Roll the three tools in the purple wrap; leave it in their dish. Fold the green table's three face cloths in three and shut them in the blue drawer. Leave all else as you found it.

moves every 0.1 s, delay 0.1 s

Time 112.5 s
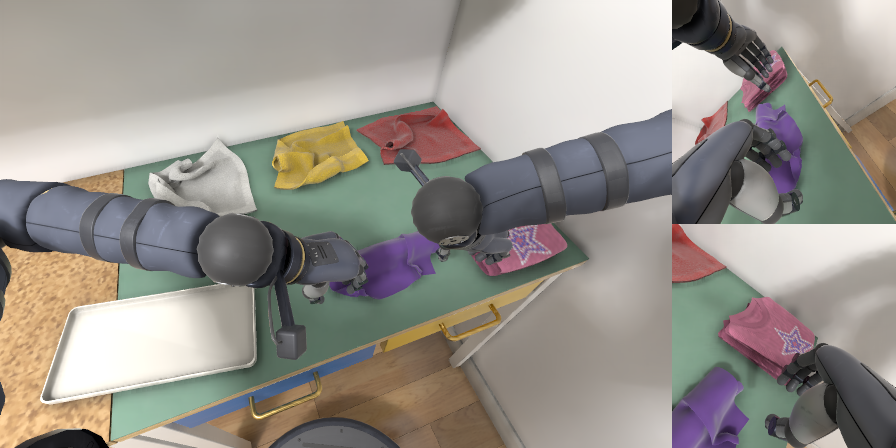C552 R553617320499600509590497543036t515521625i521572625m504572626r487573622l472575609e601536294 L501620301499600510409503458036t515479624i521427625m504428625r487427621l472425609e400572300 E505552

hold
hold
L500500500
R502498504499499500500 L500499501499498500500t500506500i500494500m500494500r500494500l500494500
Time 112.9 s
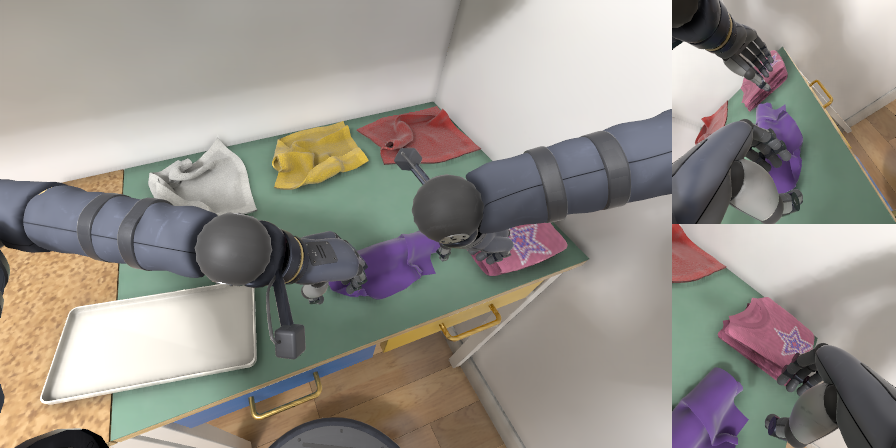C552 R553617320499600509590497543036t515521625i521572625m504572626r487573622l472575609e601536294 L501619301499600510410503457036t515479624i521427625m504428625r487427621l472425609e400572300 E505552

R507490516498494499500 L500498504498492500500t500515500i500486500m500485500r500486500l500486500
R513483527498490499500 L500496506498487499500t500521500i500480500m500481500r500483501l500481498
R514481530497489499500 L500496506497484499500m500485500r500485500e506499505
R513482529497489499500e510487488 L501496507497484499500e508500506
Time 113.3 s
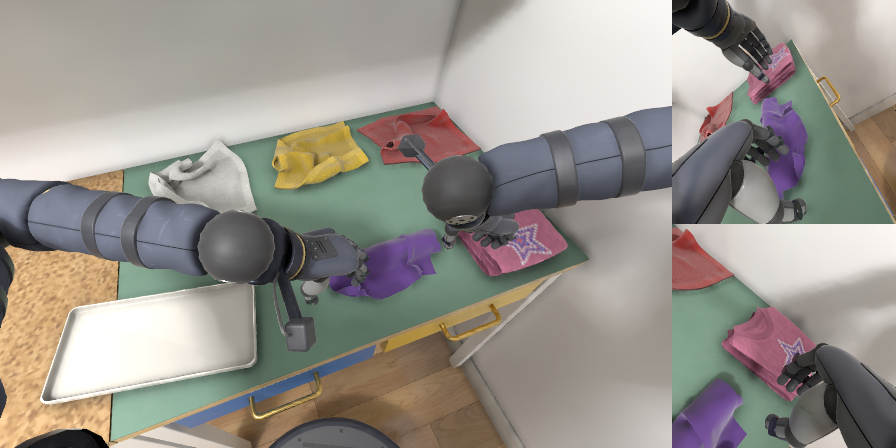C552 R557613328499600506586498552036t515521625i521572625m504572626r487573622l472575609e606532289 L501618303499600506416502445071t515496625i521410625m504411625r487411622l472407608e402572301 E505552

R511484528497488499500 L501497508497484499500i500498500
R509486526497488499500 L502497507497484499500
R507488523498489499500 L503498507498484499500
R505491521499490499500 L503499508499484499500
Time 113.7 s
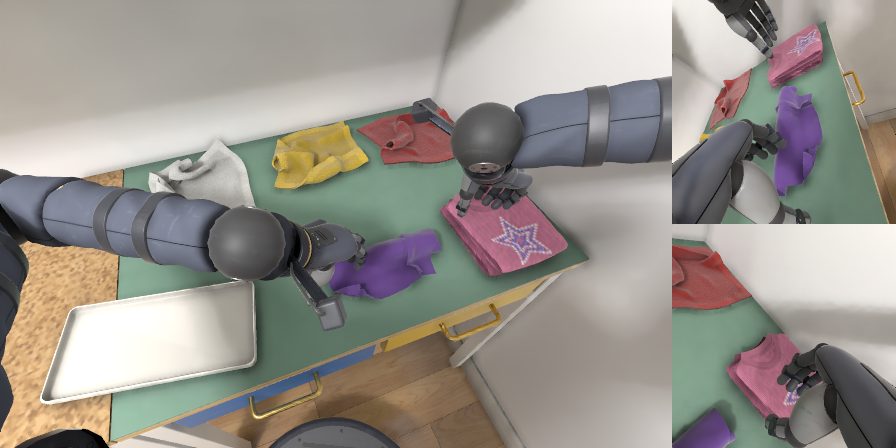C552 R561606340500600501575500566036t515521625i521572625m504572626r487573622l472575609e609529286 L502617306499600501432501426080t515501624i521406625m504406625r487406622l472405607e407574303 E505552

R503493519500491500500 L503500508499484500500
R502493519500491500500 L504500507500484500500
R501493518500491500500 L506500508500484500500
R501494517500491500500 L507500508500484500500
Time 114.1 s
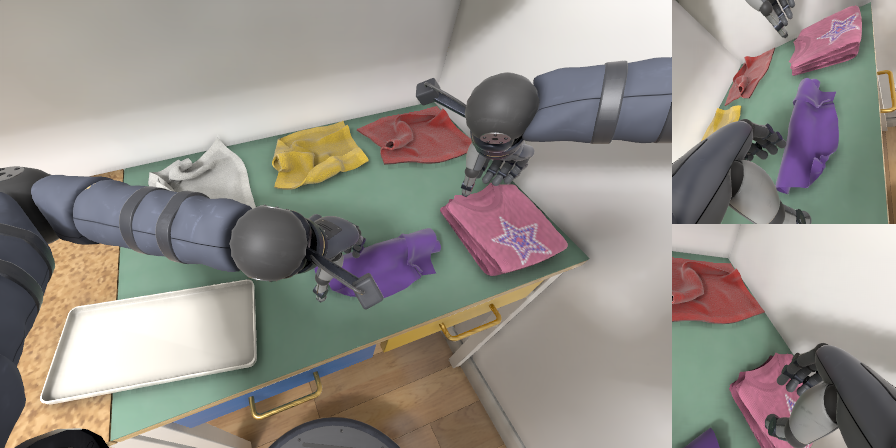C552 R563603348500600500565500576036t515521625i521572625m504572626r487573622l472575609e610529285 L504617309500600500452500412080t515501624i521406625m504406625r487406622l472405607e414577306 E505552

R501495516501491500500 L508500509501484500500e523501509
R500495516501491500500 L509500510501484500500
R500496515500492500500 L510499510500484500500
R500497514500492500500 L510500509500484500500
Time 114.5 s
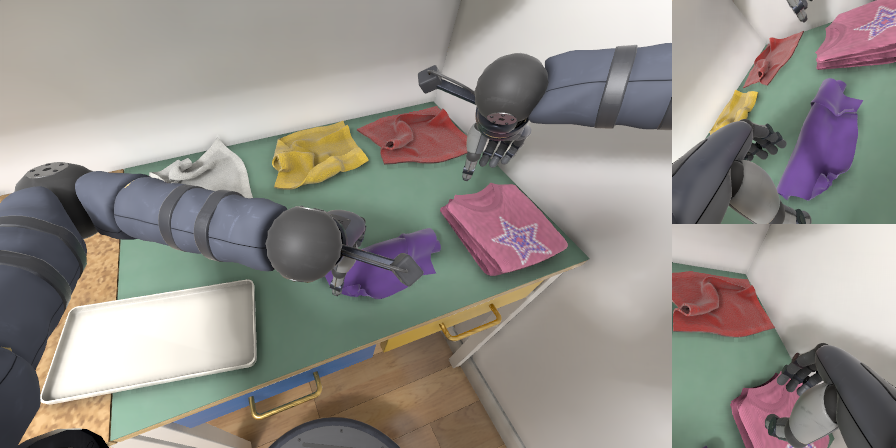C552 R563600355500600500554500584036t515521625i521572625m504572626r487573622l472575609e610529285 L507617313500600501475501403080t515501624i521406625m504406625r487406622l472405607e424578310 E505552

R499497513500491500500 L511500510500484500500
R499497511500491500500 L513500510500485500500e527494507
R499498510501491500500 L515500511500485501500e528485509
R499498510501491501500 L517501512500484501500e530484508
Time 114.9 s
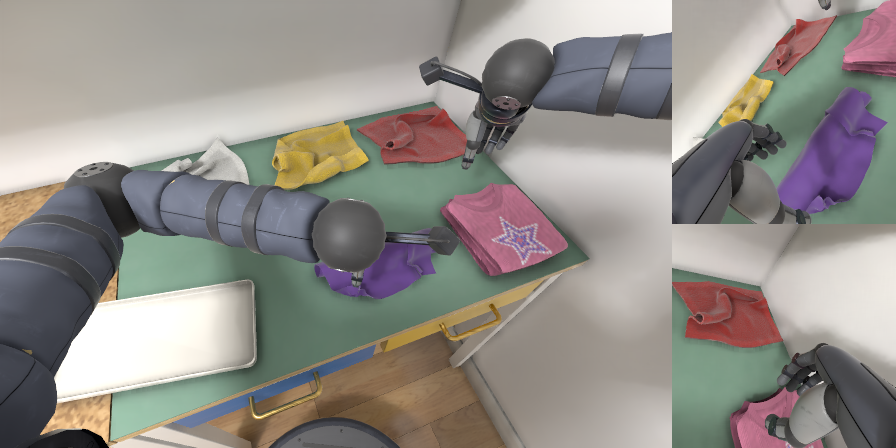C552 R562599361501600500542500591036t515521625i521572625m504572626r487573622l472575609e610530285 L513617318500600500499500400080t515501624i521406625m504406625r487406622l472405607e436576313 E505552

R499498510500492501500 L520503513500484500500e531482507
R498499509500492500500 L523504515501484500500e533480506
R497499508500492500500 L526505516501484500500e536479504
R498499506500493500500 L524504514500486500500e534482501
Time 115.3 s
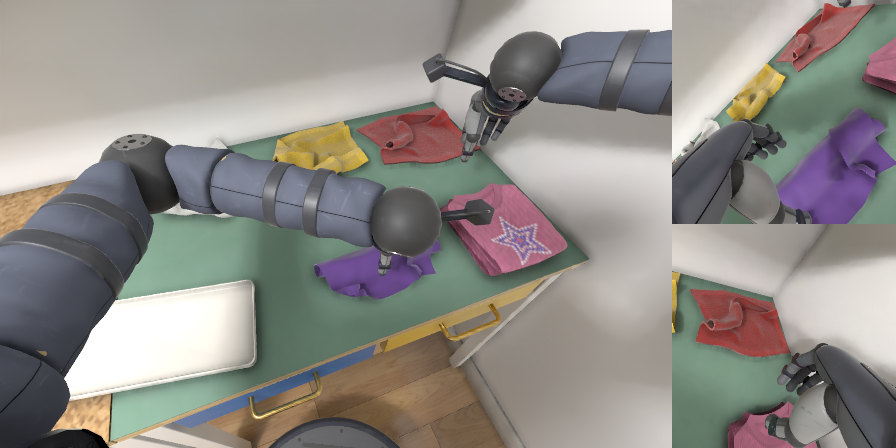C552 R561599365500600500530500595036t515521625i521572625m504572626r487573622l472575609e610531286 L522618324499600500524501403080t515501624i521406625m504406625r487406622l472405607e451568315 E505552

R500500503501496500500 L514502508500492500500e519489500
hold
hold
hold
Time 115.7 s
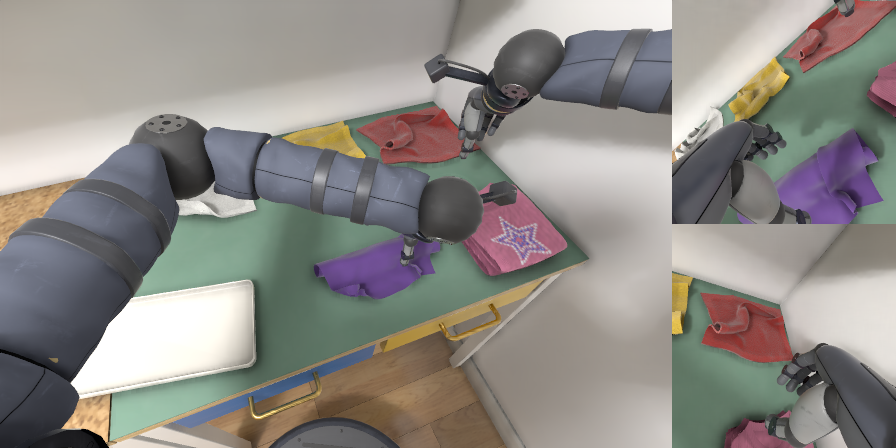C552 R561599366500600501525499597036t515521625i521572625m504572626r487573622l472575609e610531286 L527619327499600500533501406080t515501624i521406625m504406625r487406622l472405607e456565315 E505552

hold
L500509501
L500519503500499500500
L499521503
